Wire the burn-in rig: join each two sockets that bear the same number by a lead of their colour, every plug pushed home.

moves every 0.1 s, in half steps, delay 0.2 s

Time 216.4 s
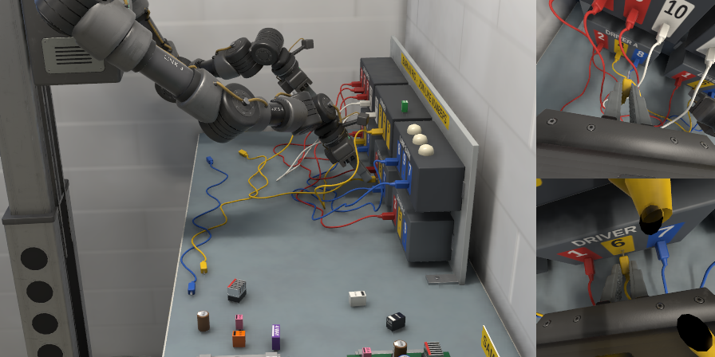C524 R559689678559581502501501400013e477624621 L532658730563576515523500403013e434646756

hold
hold
hold
R518500500
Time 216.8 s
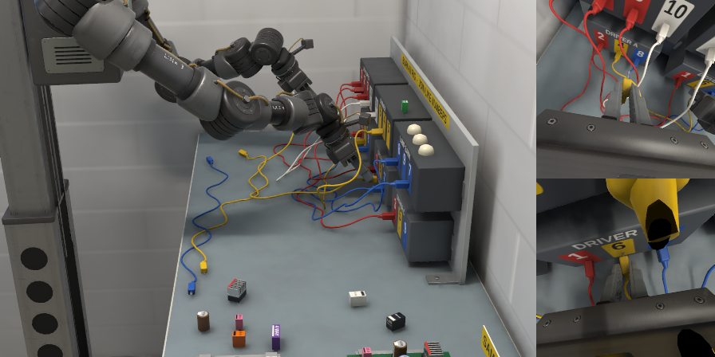C524 R559689678559581502501501400013e477624622 L532658730563576515523500403013e434646756

R532500501
R534500501
R530500501
hold
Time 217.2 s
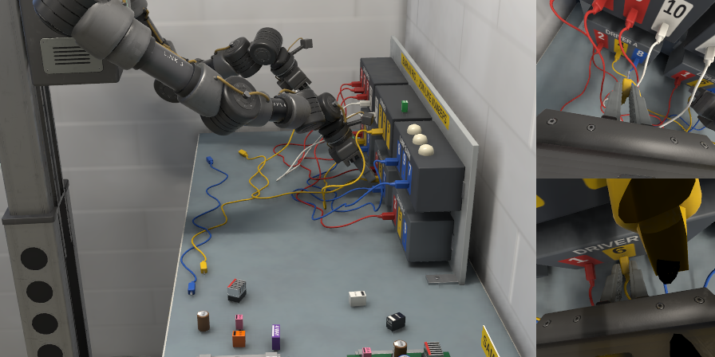C524 R561689678558581501502501400013e478621625 L531657730563576515523500403013e434646756

R526500501502500494500
hold
hold
hold
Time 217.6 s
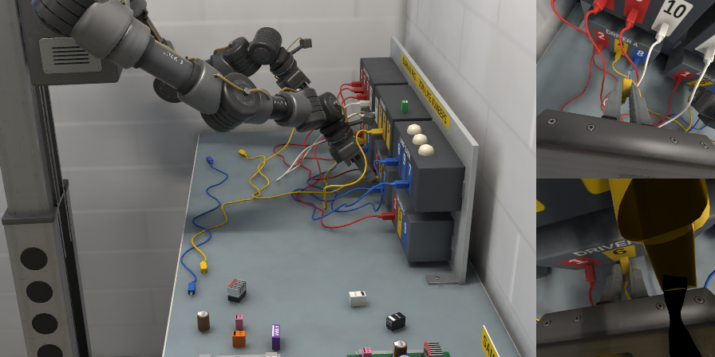C524 R561689678558581502502501400013e478621625 L531657730563576515523500403013e434646756

R516500500e506496494
R506500500502500496524
R504500500
hold
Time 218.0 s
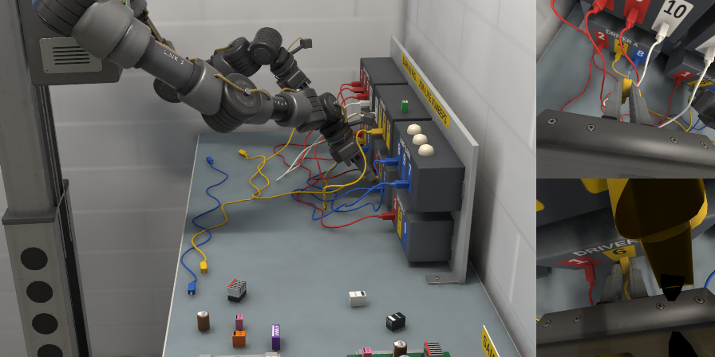C524 R561689678558581502502501400013e479622623 L532658730563576515523500403013e434646756

R502502500500500496500
R498498502
hold
hold
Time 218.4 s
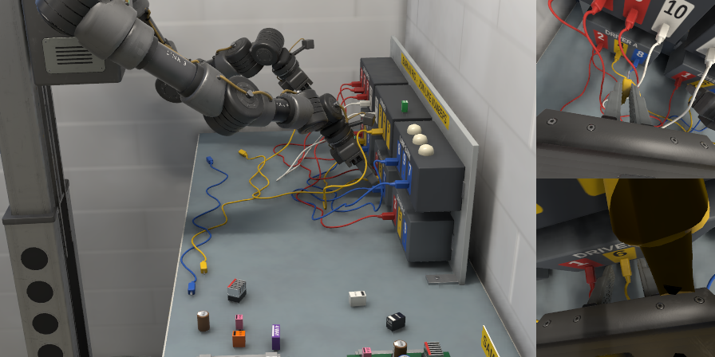C524 R561690679560580502502501400037e479622623 L532658730563577515523500403013e435646756

hold
hold
hold
hold
R500500500
